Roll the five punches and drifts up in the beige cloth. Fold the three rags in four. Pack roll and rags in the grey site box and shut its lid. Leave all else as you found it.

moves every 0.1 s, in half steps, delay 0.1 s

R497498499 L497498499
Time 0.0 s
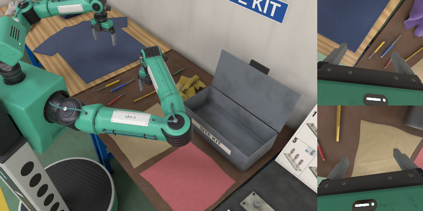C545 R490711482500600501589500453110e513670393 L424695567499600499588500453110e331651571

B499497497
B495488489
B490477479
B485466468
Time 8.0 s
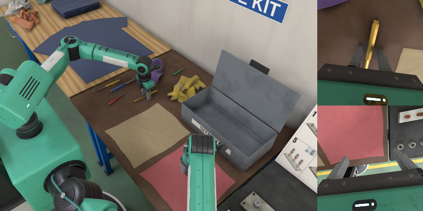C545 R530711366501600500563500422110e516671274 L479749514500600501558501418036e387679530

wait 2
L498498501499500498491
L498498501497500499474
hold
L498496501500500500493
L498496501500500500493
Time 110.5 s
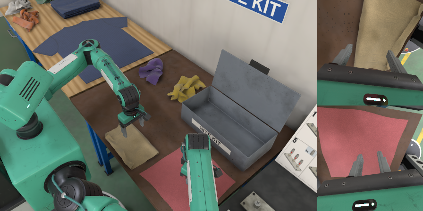C545 R529723375499600500443499418035e521668283 L468732441500600500424500435085e415676518

R506496498499506498500 L503500497500508500500
R502498499
hold
hold
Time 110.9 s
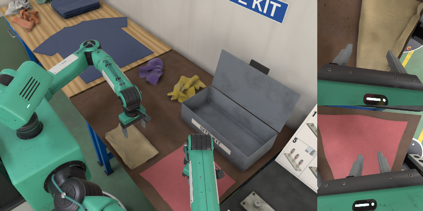C545 R530723375500600499440499420035e521668282 L469733440500600500421500438085e416676517

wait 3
R496496501e501492502 L496500501
hold
R496498501 L496498501
hold
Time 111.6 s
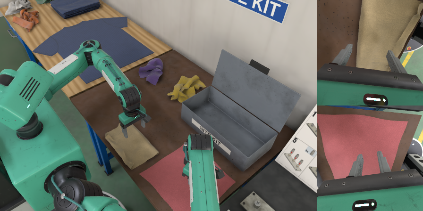C545 R530723375500600499440500420035e521668282 L469733440500600500421500438085e416676517

hold
L498504501
L498512501
L498522501
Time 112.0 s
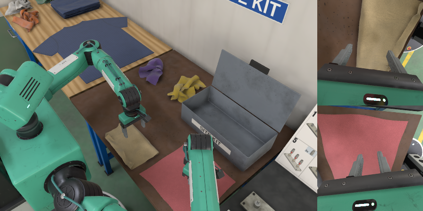C545 R530723375500600499440499420035e521667283 L469733440500600500421500438085e416676517

L498528501499500498497
L498532501
L498534501
L501534502e500514500
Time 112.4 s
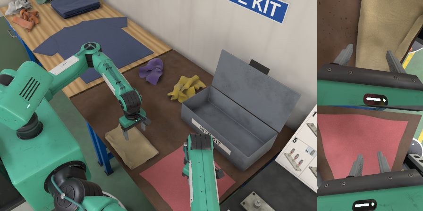C545 R530723375500600499440499420035e521667283 L469740440500600500421500438082e416680517

L500532500
L498522501
L498514501
L498506501500500500497
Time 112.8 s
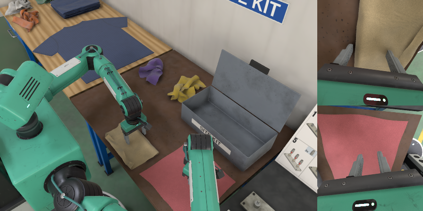C545 R530723375500600499440499420035e521667283 L469747441500600500421500438082e416683517

L498500501500500500497
hold
hold
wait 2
L497498499500500500494
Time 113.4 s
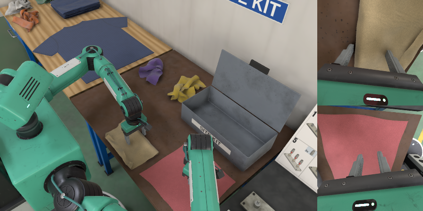C545 R530723375500600499440499420035e521667283 L469747441500600500421500438079e416684517

hold
hold
hold
L496498501500500500490
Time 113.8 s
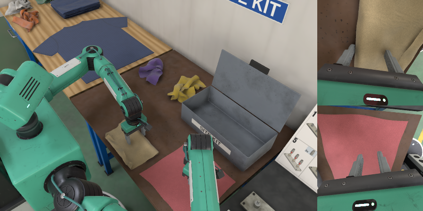C545 R530723375500600499440499420035e521667283 L469747441500600500421500438073e416684517

L496498501500500500490
L498500501499500498503
hold
L497498499500500500493
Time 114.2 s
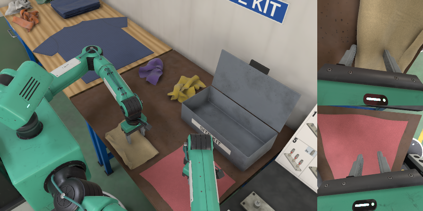C545 R530723375500600499440499420035e521667283 L469748441501600500421500438066e415684517

hold
hold
hold
L496498501500500500490
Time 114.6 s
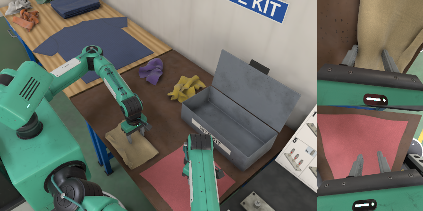C545 R530723375500600499440499420035e521667283 L469747441500600500421500438059e416684517

L498498501500500500490
hold
hold
L497500499500500500493
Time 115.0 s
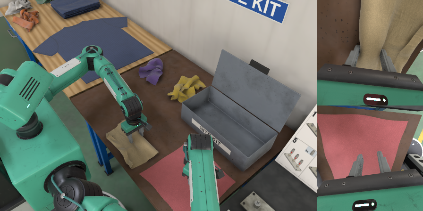C545 R530723375500600499440499420035e521667283 L469747441500600500421500438050e416684517

hold
hold
L496498501500500500492
hold
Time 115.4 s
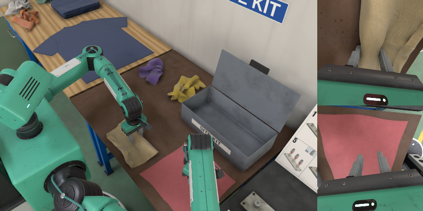C545 R530723375500600499440499420035e521667283 L469747441500600500421500438038e416684517

hold
L498500501499500498490
L498498501499500498490
L497500499500500500500
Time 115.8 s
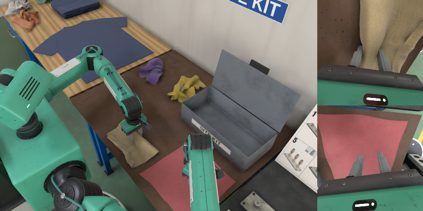C545 R530723375500600499440499420035e521667283 L469747441501600500421500438036e416684517

L497500499500500500490
L498500501500500500490
hold
hold
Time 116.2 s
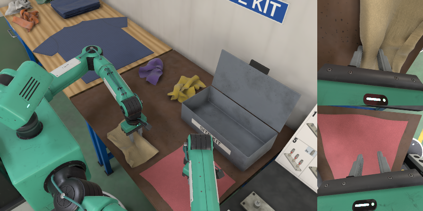C545 R530723375500600499440499420035e521667283 L469747441500600500421500438036e416684517

hold
hold
hold
hold
L498492501
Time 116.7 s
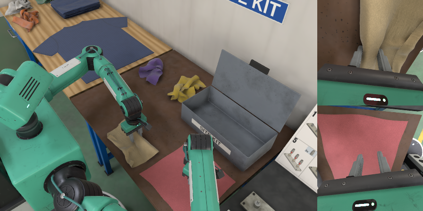C545 R530723375500600499440499420035e521667283 L469747441500600500421500438036e416684517

L501484502499500503500
L504472505497500503500
L507464506497500503490
L507464508499500503490
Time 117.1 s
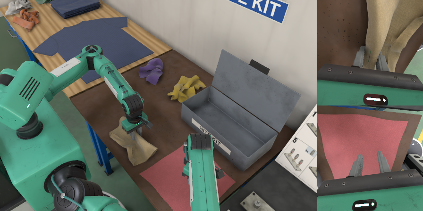C545 R530723375500600499440499420035e521667283 L470744441498600498421498438026e416683517

L510466509497500503490
L513468510497500503492
L513468512497500503493
L515466516497500503495
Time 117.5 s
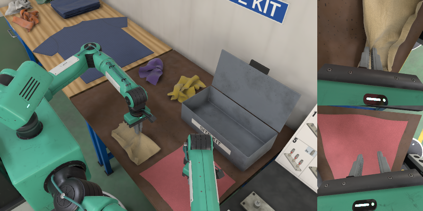C545 R530723375500600499440499420035e521667283 L473737443495600496421494438006e416680517

L517464515497500503500
L519464516497500503500
L520468518497500503500
L520468518497500503500
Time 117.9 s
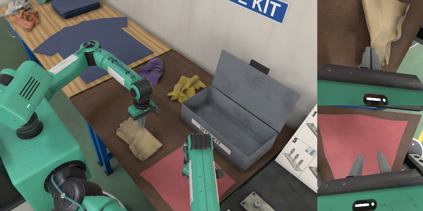C545 R530723375500600499440499420035e521667283 L477730447492600494422490439002e416677517

L520470518497500503500e505484496
L522474517497500503500e510484492
L522478517
L523482519499500503500
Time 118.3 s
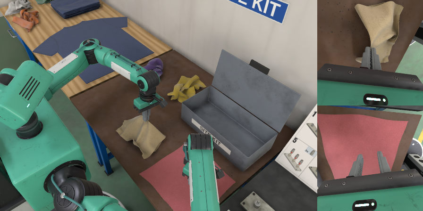C545 R530723375500600499440499420035e521667283 L482724450489599491422486439002e417674516

L523482521497500503500
L526482522497500503500
L528482523499500503500
L528484523499500503500
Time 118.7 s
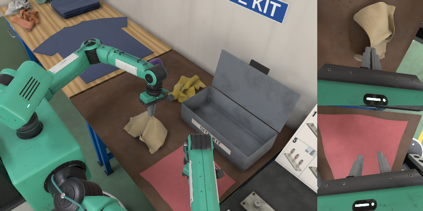C545 R530723375500600499440499420035e521667283 L488720455487599489422483439002e419673514

L526486522496500501500
L523488519
L517490517499500503500
L513490512
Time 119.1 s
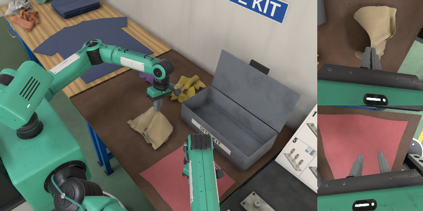C545 R530723375500600499440499420035e521667283 L495718459485598487423480440002e422673512

L507492508
L502496506
hold
hold
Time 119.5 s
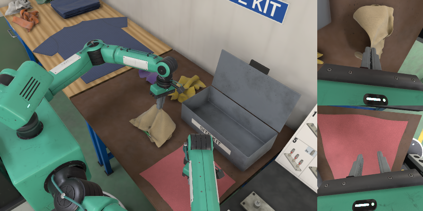C545 R530723375500600499440499420035e521667283 L497717461484598487423479440002e423672511

hold
L497496499
hold
hold
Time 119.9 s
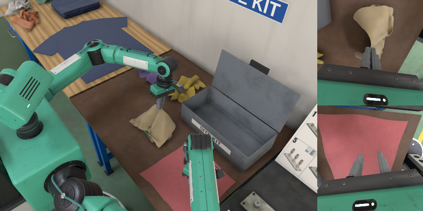C545 R530723375500600499440499420035e521667283 L497717461484598487423479440002e423672511

hold
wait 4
R496498501502498499500
R493498503502496499500
R491498506500492500500
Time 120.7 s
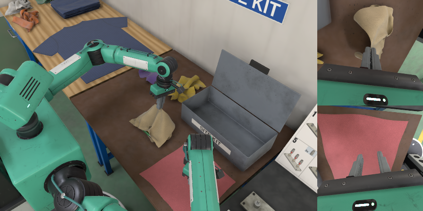C545 R530723375500600500440500420035e521667282 L497717461484598487423479440002e423672511

R488500509500488500500
R485500512500484500500
R484500513500480500500
R481502516500478500500
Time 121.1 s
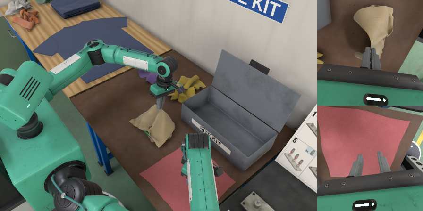C545 R528723377500600500447500415035e522667284 L497717461484598487423479440002e423672511

R479502517500474500500
R477502518500472500500
R476502520500472500500
R475502523500468500500
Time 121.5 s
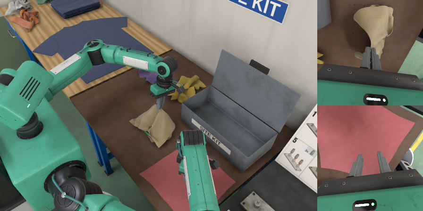C545 R524724381500600500465500406035e524666288 L497717461484598487423479440002e423672511

R473504524501466502500e512486530
R471504524501466502500
R471502524502464499500
R471502524502462499500
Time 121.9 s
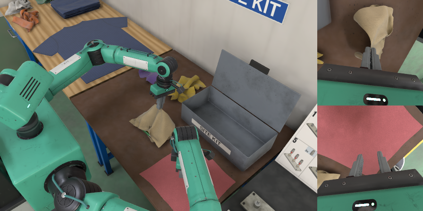C545 R519726386500600500490499401035e526663294 L497717461484598487423479440002e423672511

R469504525500462500500
R470504527500464500500
R470504527500464500500
R471504524501462502500
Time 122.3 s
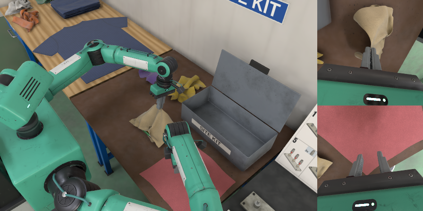C545 R513727392500600500519500402035e529662301 L497717461484598487423479440002e423672511

R471504524501464502500e510492537
R471504524502464499500e509490539
R473504524502466499500e508494538
R473504524500468500500
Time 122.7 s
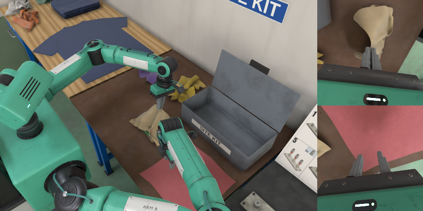C545 R506728398500600500549500413035e532660310 L497717461484598487423479440002e423672511

R474502521500470500500
R477502518500472500500
R479502517500474500500
R481502516500476500500
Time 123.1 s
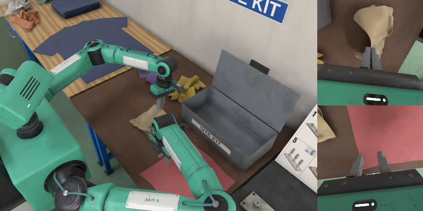C545 R502729402500600500565500424035e533660316 L497717461484598487423479440002e423672511

R482502516500480500500
R485500512500484500500
R488500509500486500500
R491500506502490499500
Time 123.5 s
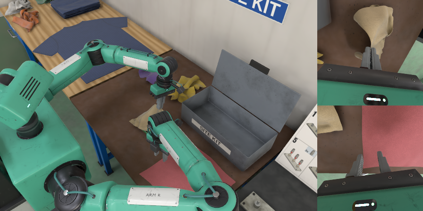C545 R498730405500600500577500436035e534660321 L497717461484598487423479440002e423672511

R493498503
R496498501500498500500
hold
hold
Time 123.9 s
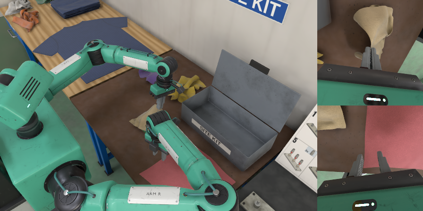C545 R497730406500600500580500440035e535660322 L497717461484598487423479440002e423672511

hold
R496498500 L502502506502500495500
L510506509507500491500
L517514515513500484500e498492501
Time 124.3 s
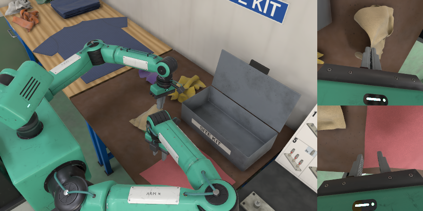C545 R497730406500600500580500440035e535660323 L498717462485598488423481440002e423672511

L523518521517500478500
L525522525520500475500
L526524522519502473500
L523526519518500476500
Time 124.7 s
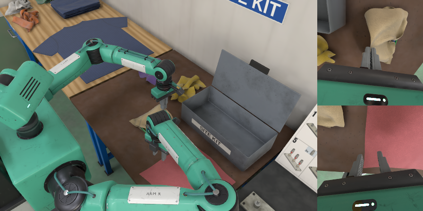C545 R497730406500600500580500440035e535660323 L503722466500600500421500438002e422671512

L517526515516500481500
L514528514513500484500
L511530513511500485500
L511534511513500484500
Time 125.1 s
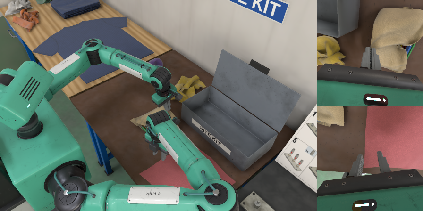C545 R497730406500600500580500440035e535660323 L508729470516598513423521440002e420674514

L511536511513500484500e497512503
L510534509509500486500e502508499
Re500496500 L509532507510500487500e501516502
L507530508508500488500e504518499
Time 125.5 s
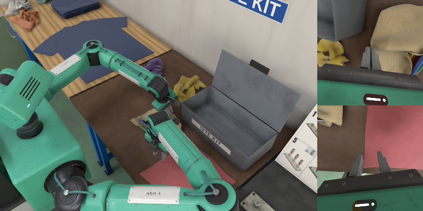C545 R497730406500600500580500440035e535660323 L511736472526594520425533442002e420675514

L505524507507500491500
L502516506506500493500
L501510502
L500504500501500497500
